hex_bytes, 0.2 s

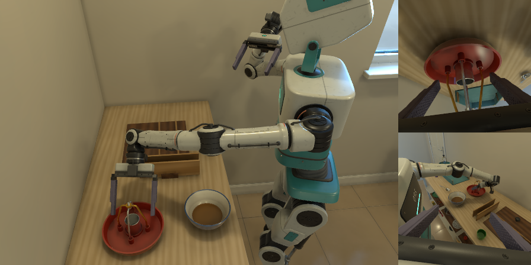R 205 537 1118, -45 50 -74, -82 10 56, 128. L -228 857 667, -2 69 -73, 100 -1 -3, 125. Base. Camera 930, 0 61 79, 100 0 0

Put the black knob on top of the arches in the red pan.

8008008008008008000007CC7ED61882B8167D405B800800800
